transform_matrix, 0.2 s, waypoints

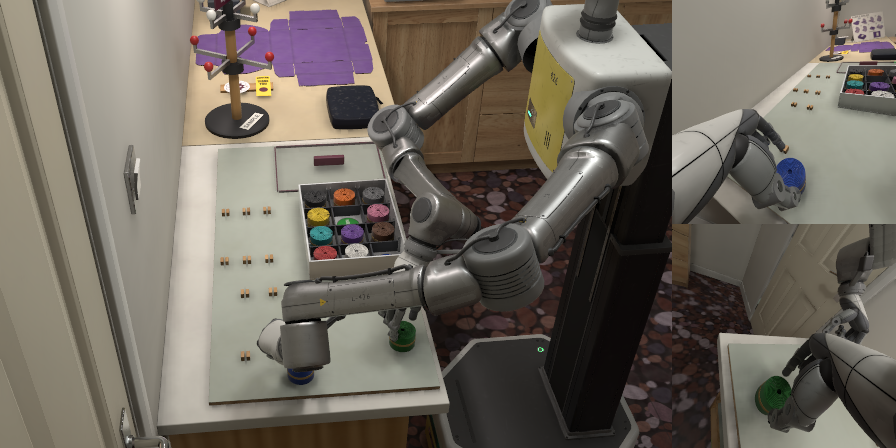R 443 269 62, 0 0 -100, 70 72 0, 35, tips 13 15 134, 16 84 136, 7 47 80, -11 43 71. L 656 335 76, -30 -31 -90, -72 70 0, 40, tips 12 -12 134, 17 -89 135, 7 -47 80, -11 -43 71. Base. Camera 698 1384 1217, -8 -78 -62, -99 10 0
right matrix: -0.717 0.697 -0.002 0.443 0.697 0.717 -0.002 0.269 0.000 -0.003 -1.000 0.062; gripper: 0.035; thumb: 0.013 0.015 0.134; index: 0.016 0.084 0.136; middle: 0.007 0.047 0.080; ring: -0.011 0.043 0.071
left matrix: -0.628 -0.716 -0.305 0.656 -0.645 0.698 -0.311 0.335 0.436 0.001 -0.900 0.076; gripper: 0.040; thumb: 0.012 -0.012 0.134; index: 0.017 -0.089 0.135; middle: 0.007 -0.047 0.080; ring: -0.011 -0.043 0.071
base: 0.000 0.000 0.000

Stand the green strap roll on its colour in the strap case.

right matrix: -0.717 0.698 -0.002 0.444 0.698 0.717 -0.001 0.269 0.000 -0.002 -1.000 0.054; gripper: 0.031; thumb: 0.013 0.017 0.134; index: 0.016 0.079 0.136; middle: 0.007 0.047 0.079; ring: -0.011 0.044 0.071
left thumb: 0.012 -0.013 0.134
